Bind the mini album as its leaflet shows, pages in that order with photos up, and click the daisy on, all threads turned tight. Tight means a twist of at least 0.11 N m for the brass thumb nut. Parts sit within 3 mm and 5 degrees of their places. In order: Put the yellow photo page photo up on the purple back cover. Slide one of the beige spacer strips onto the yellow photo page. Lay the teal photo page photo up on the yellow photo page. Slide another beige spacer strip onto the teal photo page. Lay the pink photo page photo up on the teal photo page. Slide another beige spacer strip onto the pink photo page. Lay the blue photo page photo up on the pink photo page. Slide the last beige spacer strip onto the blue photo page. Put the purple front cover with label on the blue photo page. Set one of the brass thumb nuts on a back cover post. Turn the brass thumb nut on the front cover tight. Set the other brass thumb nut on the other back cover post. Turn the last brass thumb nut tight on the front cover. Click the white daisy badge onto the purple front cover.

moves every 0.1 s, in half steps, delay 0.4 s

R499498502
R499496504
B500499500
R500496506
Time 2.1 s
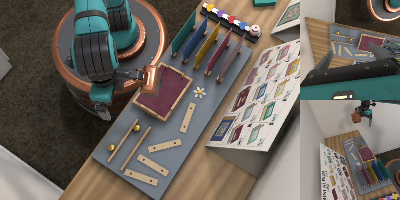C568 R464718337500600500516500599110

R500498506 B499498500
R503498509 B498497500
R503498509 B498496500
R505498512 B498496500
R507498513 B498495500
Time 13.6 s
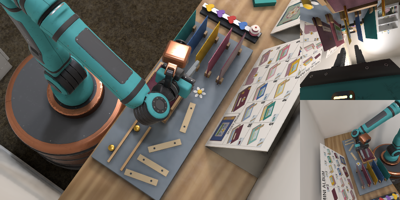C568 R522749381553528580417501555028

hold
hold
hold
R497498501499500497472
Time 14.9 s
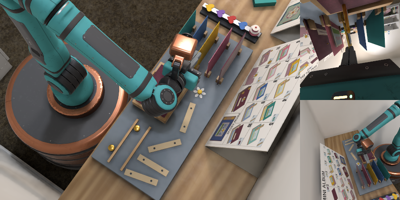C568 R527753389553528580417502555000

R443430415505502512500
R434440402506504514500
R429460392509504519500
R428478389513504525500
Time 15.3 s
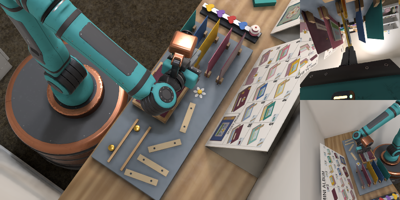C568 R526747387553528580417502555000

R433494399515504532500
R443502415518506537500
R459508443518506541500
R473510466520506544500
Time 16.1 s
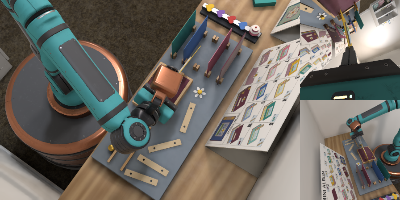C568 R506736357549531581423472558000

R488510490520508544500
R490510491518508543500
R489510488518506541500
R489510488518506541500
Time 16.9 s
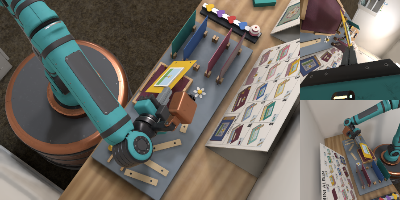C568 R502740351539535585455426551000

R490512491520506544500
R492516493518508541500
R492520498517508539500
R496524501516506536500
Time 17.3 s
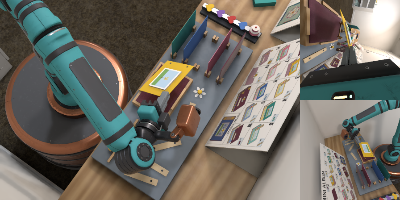C568 R501743349535534588478412543000

R497520503512504529500
R499516502508502521500
R497506503505502512500
hold
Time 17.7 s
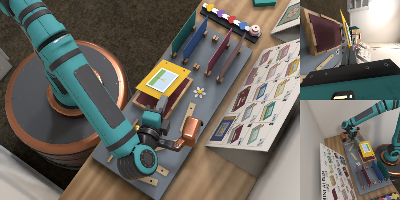C568 R500745348531532590499406534000

hold
R499498502
R499498502
hold
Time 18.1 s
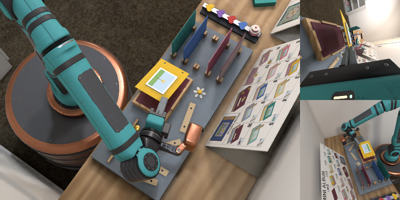C568 R500749348528530591517405526000

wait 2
R499502502
R501506503500498500500
R501510503
R501510503
R499512502
R497512501
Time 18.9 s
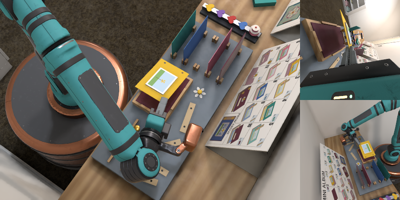C568 R500749348528530591517405526000

R497512501
R497512501
R499512502
R499512502
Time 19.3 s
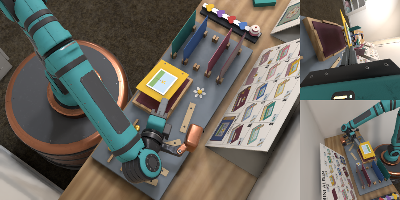C568 R500751348527530592517405526000

R499512502
R497510501
R497510501
R497510501
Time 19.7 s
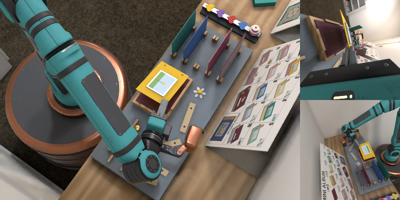C568 R500754348527530592517405526000

R499512504
R499512504
R499512504
R497512501
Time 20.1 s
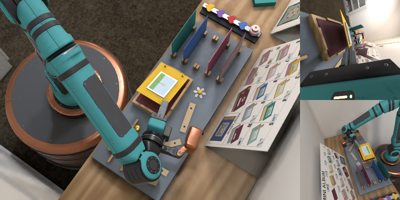C568 R500756347527530592517405526000

R497512501
R497510501
R499506502
hold
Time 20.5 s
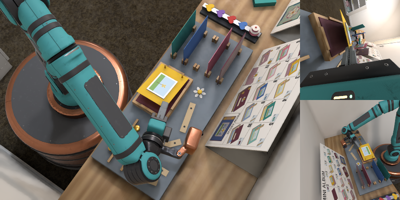C568 R500758348527530592517405526000

R499500502
hold
hold
R499498502500500500540
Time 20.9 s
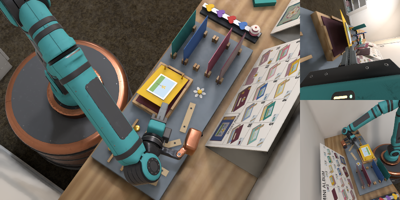C568 R500760348527530592517405526000

R499498502500500500540
R499498502498500499540
R497498501498500499527
hold
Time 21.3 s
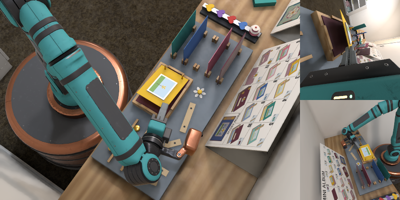C568 R500760348527529592517405526000

hold
hold
hold
R485496481
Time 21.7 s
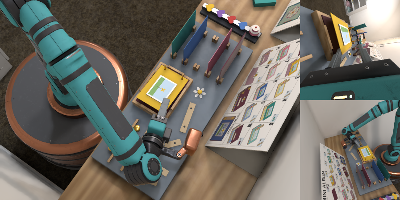C568 R500761348527530592517405526051

R471496458497502501497
R469500446485506502497
R474504450472510502500
R482506459460512500500
R485508460456514501500
R487508460452516500500
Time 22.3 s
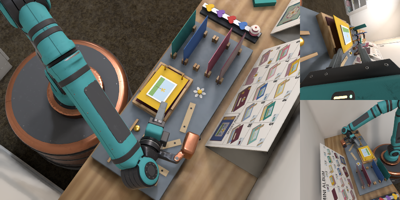C568 R497760343528531591517405527048

R488510458451516502497
R488508458451516502500
R488508457451518502500
R488506457452518500500
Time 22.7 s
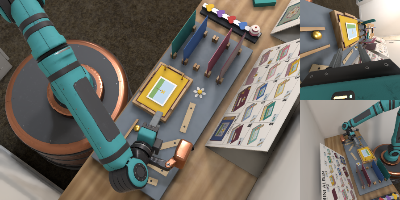C568 R494762337533546582520411542048

R486506458452518500497
R486504458451516502500
R487504456451516502494
R487504456451516502500
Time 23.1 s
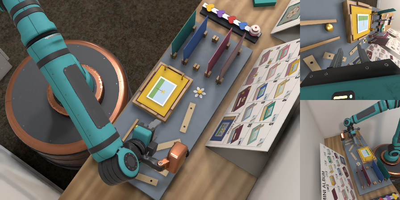C568 R493764329539567564526426562045

R485504455451516502500
R485502455451518502500
R485502455451518502500
R485502455451518502500
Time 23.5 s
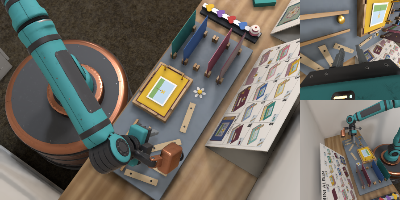C568 R490765321544582536534448578036

R486504458452516500500
R491508462454516500500
R498514466458514501500
R505516476466512500500
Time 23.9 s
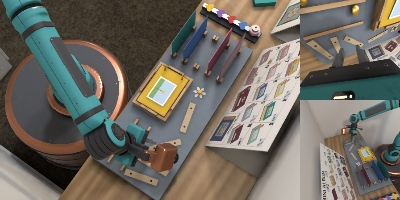C568 R488766313545589508542471586036

R507516485477508501500
R506510494
R501504498494502500500
hold
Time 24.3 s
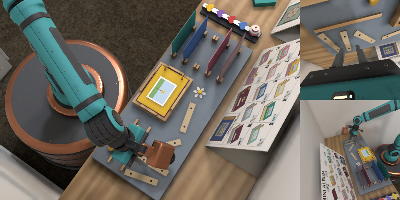C568 R487768306544588482550493586036

hold
hold
hold
R506516495
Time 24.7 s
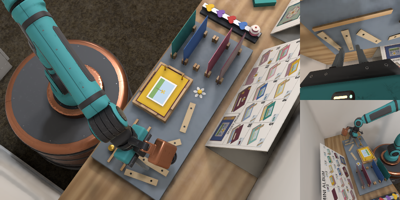C568 R488770304543586474552500585036

R514530490
R517538486
R516532490
R508518494
hold
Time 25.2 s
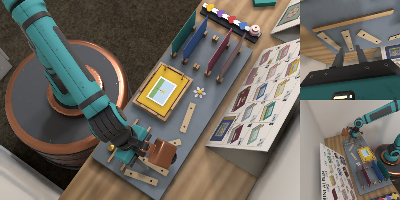C568 R488771304543586474552500585036

hold
R499498502498500499464
hold
hold
